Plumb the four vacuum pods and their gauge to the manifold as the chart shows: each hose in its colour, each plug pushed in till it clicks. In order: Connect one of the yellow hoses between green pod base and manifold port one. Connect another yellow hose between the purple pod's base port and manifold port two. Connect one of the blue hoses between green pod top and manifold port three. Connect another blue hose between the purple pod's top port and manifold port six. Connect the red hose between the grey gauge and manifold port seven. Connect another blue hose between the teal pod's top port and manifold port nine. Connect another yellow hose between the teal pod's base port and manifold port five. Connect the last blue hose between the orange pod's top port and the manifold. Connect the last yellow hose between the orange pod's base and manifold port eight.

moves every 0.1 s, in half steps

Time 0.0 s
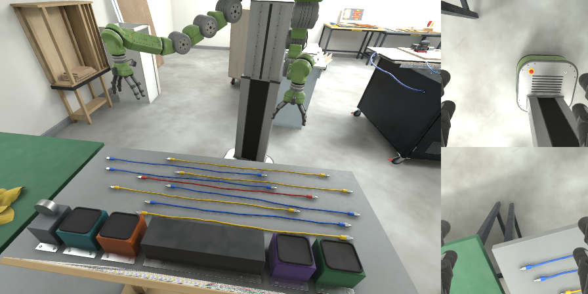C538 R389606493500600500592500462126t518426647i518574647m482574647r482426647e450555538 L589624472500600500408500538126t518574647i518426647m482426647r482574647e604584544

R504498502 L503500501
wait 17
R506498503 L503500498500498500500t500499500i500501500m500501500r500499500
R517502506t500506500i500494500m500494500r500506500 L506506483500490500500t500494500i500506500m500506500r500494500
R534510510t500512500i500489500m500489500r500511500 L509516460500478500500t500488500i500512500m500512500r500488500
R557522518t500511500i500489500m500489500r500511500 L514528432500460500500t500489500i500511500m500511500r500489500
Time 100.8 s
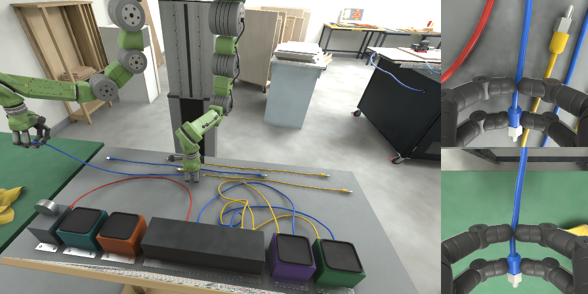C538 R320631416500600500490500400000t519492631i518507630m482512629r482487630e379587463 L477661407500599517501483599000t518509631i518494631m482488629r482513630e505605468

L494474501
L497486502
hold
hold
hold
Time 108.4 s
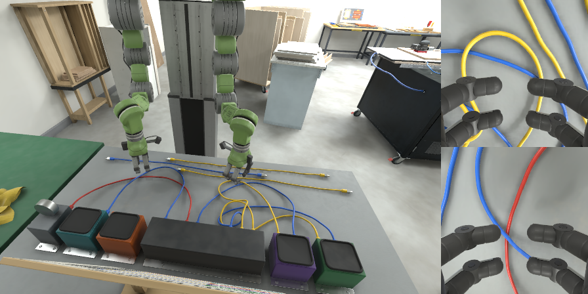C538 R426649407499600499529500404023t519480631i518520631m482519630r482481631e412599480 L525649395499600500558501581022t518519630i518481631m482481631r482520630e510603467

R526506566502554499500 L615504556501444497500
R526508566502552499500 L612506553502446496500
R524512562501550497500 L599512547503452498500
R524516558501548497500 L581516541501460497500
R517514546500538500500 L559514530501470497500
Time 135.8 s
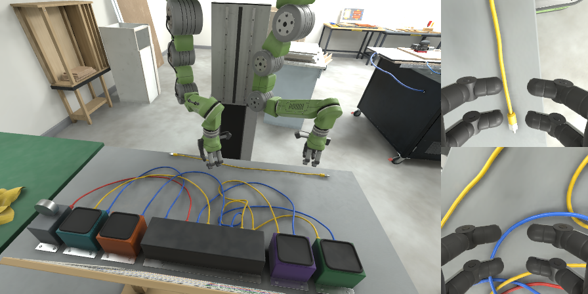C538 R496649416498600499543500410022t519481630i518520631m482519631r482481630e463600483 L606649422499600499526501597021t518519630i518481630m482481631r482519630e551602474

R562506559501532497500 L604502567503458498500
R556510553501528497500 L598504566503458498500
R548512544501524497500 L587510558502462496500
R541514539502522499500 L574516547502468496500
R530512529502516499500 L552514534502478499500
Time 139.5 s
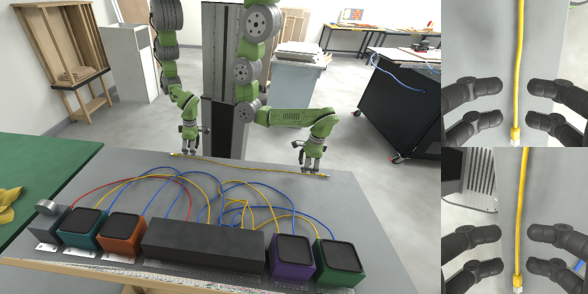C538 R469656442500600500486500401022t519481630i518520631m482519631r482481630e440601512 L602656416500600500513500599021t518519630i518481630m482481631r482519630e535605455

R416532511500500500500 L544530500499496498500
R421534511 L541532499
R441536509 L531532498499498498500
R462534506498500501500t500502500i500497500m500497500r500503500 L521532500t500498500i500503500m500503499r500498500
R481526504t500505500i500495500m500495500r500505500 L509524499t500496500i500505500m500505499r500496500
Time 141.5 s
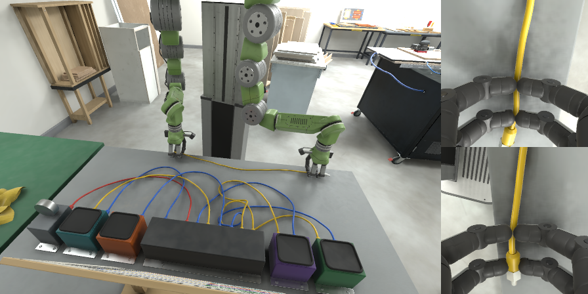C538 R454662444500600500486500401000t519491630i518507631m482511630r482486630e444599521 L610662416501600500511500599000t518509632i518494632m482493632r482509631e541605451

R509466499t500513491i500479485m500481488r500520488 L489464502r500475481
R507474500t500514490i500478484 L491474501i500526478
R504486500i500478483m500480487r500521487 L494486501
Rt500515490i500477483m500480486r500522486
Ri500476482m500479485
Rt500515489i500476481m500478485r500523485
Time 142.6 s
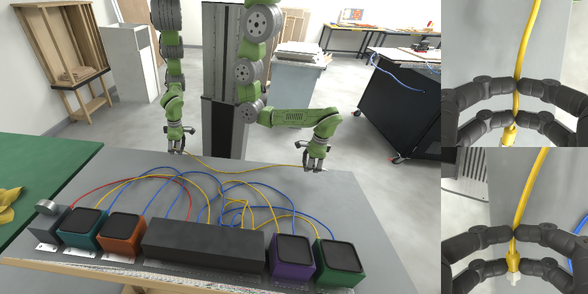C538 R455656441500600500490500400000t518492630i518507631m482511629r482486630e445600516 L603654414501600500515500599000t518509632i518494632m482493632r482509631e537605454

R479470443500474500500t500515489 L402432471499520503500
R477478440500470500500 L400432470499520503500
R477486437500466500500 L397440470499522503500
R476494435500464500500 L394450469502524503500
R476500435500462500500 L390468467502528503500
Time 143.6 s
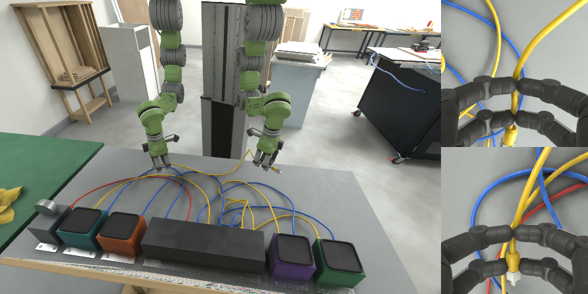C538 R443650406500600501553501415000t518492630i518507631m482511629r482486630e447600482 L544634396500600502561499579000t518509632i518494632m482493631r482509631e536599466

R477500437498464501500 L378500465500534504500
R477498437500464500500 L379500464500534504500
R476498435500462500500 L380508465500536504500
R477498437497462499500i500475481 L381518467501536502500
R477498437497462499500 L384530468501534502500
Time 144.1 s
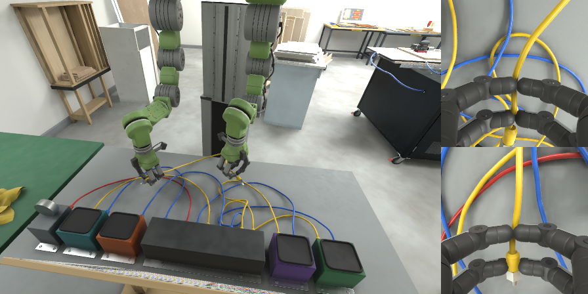C538 R437651389500600501578501438000t518492630i518507631m482511629r482486630e445596464 L513637386500600503583498556000t518509632i518494632m482493631r482509631e537600452

R477498437498462501500 L386536467500534504500
R477500440498462501500 L386540467500536504500
R479502443497464499500 L386540467500536504500
R481508451497468499500 L390540467499534503500
R483516459498472501500 L398538464499532503500
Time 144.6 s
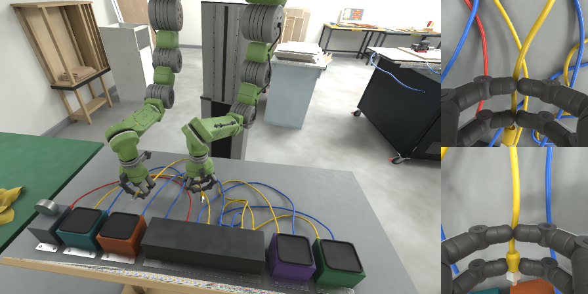C538 R431651374500600501593500465000t518492630i518506631m482511629r482486630e441589449 L487646377500600505595498530000t518509632i518494632m482493631r482509631e526602436

R486520464498476501500 L417538460499528503500
R489520469498478501500 L437538460499524503500
R491516477498482501500 L461530465499518503500
R495512487500488500500 L479520475499512503500
R499504494500494500500 L491508489499506503500
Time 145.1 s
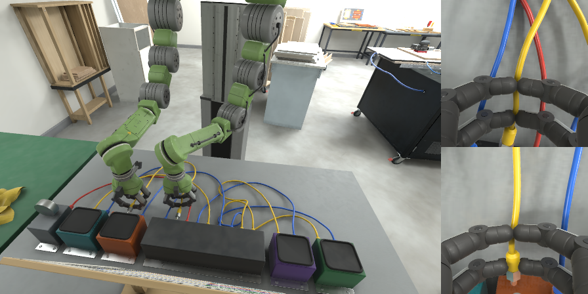C538 R428657365500600501599501484000t518492630i518506631m482511629r482486630e440584440 L470656368502600506600498509000t518509632i518494632m482493631r482509631e516598425

L498502497
R501496502497500499500
L501498502
L501498502498500501500
hold
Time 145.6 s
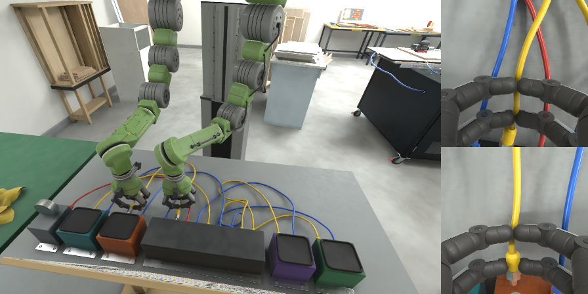C538 R428657365500600501599500486000t518492630i518506631m482511629r482486630e440584440 L469657366501600505600499507000t518509632i518494632m482493631r482509631e516598425

hold
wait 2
R502498503 L502498503
hold
R502498503
hold
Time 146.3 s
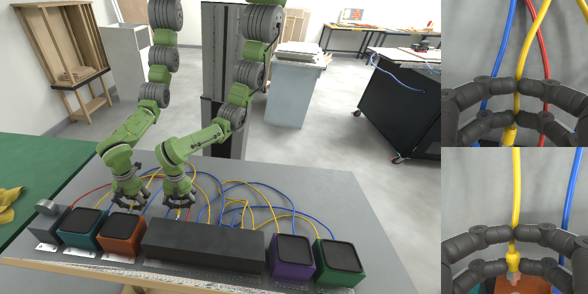C538 R428657365500600500599500486000t518492630i518506631m482511629r482486630e440584440 L469657366500600505600499507000t518509632i518494632m482493631r482509631e516598425

L501498502
hold
R500498500 L502498499
R500498496 L501498495
R498498489 L499498487
R498498480498498501500 L499498478
R497498479 L498498476497500499500
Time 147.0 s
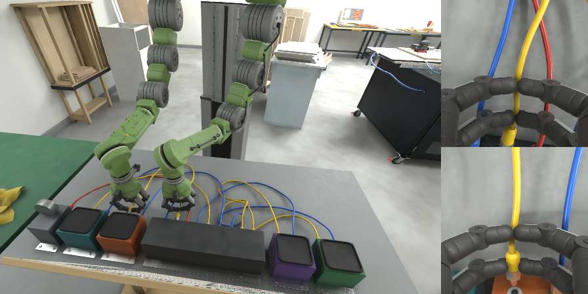C538 R428657361500600500599500486000t518492630i518506631m482511629r482486630e439582438 L469657363501600505600499507000t518509632i518494632m482493631r482509631e515597423

R498496480 L498498480497502499500
R498498485 L500498484498508501500
R497498488 L502498487497516502500
R498498489 L503496489494522501500
R499496487 L504496486494524501500
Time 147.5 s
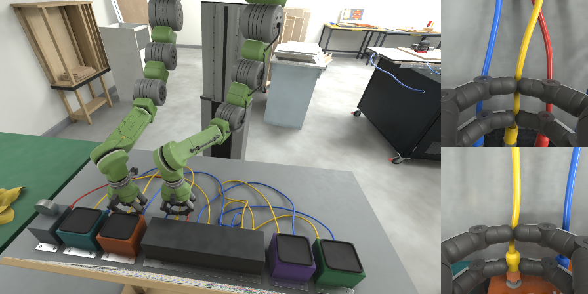C538 R427657358500600500599500486000t518492630i518506631m482511630r482486630e439578432 L469657359500600502600500495000t518509632i518494632m482494631r482509631e514596421

R497496483 L503498482496520500500
R496496481 L501498481496514500500
R496496481 L499496478
R498496480 L497496479
R497496483 L497496479
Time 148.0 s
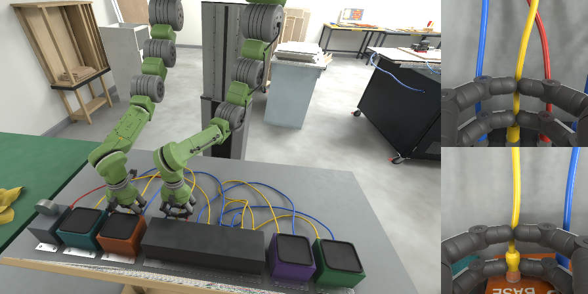C538 R427657356500600500599500486000t518492630i518506631m482511629r482486630e438573428 L470657357500600500599500487000t518509632i518494632m482493631r482509631e514595419

hold
hold
R497496488 L500498488t501482486
R497496490t500510492i500483487m500484489r500518489 L499498491t501488489i500518485m500518486r500482486
R499496494t500498498i500499496m500497497r500506497 L500498496500500500500t501500495i500501494m500501495r500497495
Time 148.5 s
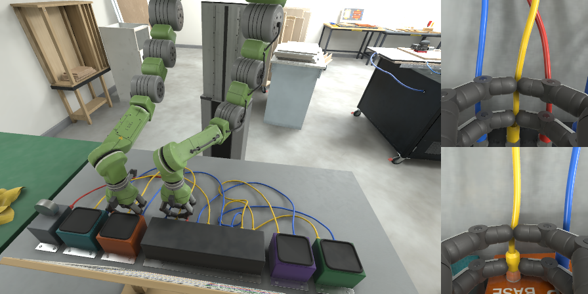C538 R427657356500600500599500486000t519491630i518507631m482511630r482486630e438573428 L470657357500600500599500487000t518509632i518494632m482493631r482509631e514595419

R500496500t500490500i500511500m500507501r500496501 L499498498t501509499i500488498m500489499r500509499
R501498502t500489500i500513500m500509501r500495501 L500496500t500510500i500486500m500487500r500511500
R501500506i500512501m500509502r500494501 L501496506t500509501i500487502m500488501r500511501
R503498510t500497500i500505500m500505501 L504496514t500503500i500494501m500494501r500505501
R506496510i500501500m500505501r500499500 L505490516500500500500i500499500m500497500r500501500
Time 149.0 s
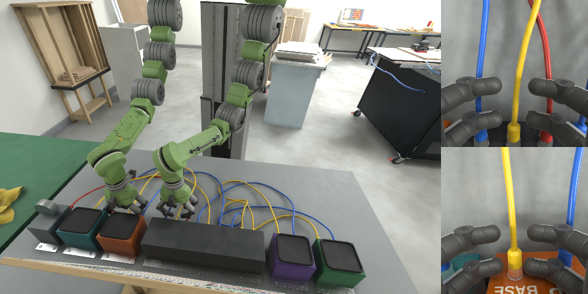C538 R426657355500600500599500486023t519480630i518519630m482517630r482480631e438576430 L469657358500600500599500487023t519519630i518480631m482480630r482520631e514596421

R506490510 L507476519
R504482511t500501501m500505502 L508464525m500501500
R504472528m500504502 L518462543
R507462547m500500501 L529464557
R510464577m500498500 L537472564
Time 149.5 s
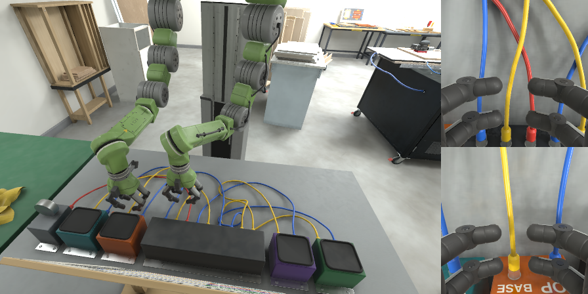C538 R428651362500600499599500486022t519481631i518519630m482521631r482480631e439582438 L474648368500600500599500487022t519519630i518481630m482481630r482520631e519599428

R511468598m500498499 L541478566
R511476602 L542486564
R509480592 L541488562
R507484584 L541490559
R505486580 L540488558
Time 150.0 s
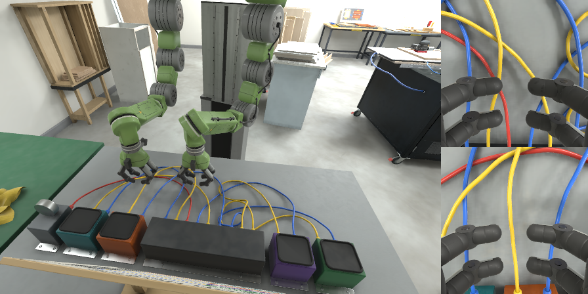C538 R430645386500600499599500487022t519481631i518519630m482519631r482480631e442593461 L485644384500600500599500487022t519519630i518481630m482481630r482520631e529602442

R505486580 L540488558
R505484580 L541488559
R507484579 L540488560
R507486577 L538488557
R506490561 L531492545
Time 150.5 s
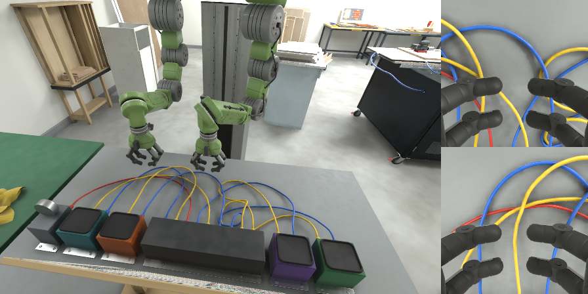C538 R431641406500600499599500487022t519481631i518519630m482519631r482480631e445595479 L494641399500600500599500487022t519519630i518481630m482481630r482520631e539602455

R502492543 L522494529
R500496521 L511498515
hold
L500502500500502500500
hold
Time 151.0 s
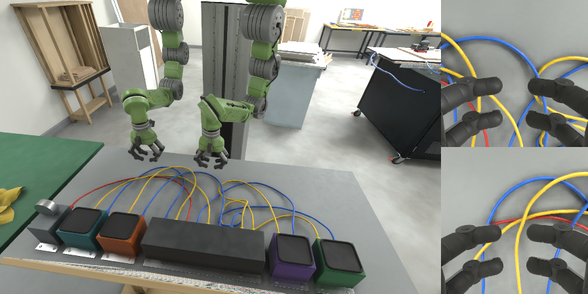C538 R431640410500600500599500486022t519481631i518519630m482519631r482480631e446595484 L496641401500600500599500486022t519519630i518481630m482481630r482520631e542602458

hold
hold
L502498503
hold
hold
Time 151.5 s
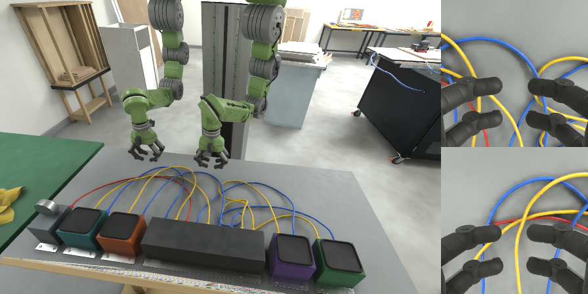C538 R431640410500600500599500486022t519481631i518519630m482519631r482480631e446595483 L496640401500600500599500486022t519519630i518481630m482481630r482520631e542602458

hold
hold
hold
hold
hold
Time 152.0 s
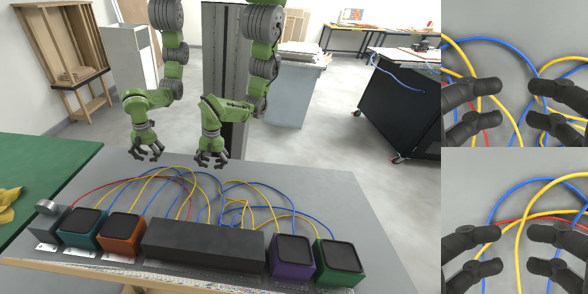C538 R431640410500600500599500486022t519481631i518519630m482519631r482480631e446595483 L496640401500600500599500486022t519519630i518481630m482481630r482520631e542602458

done
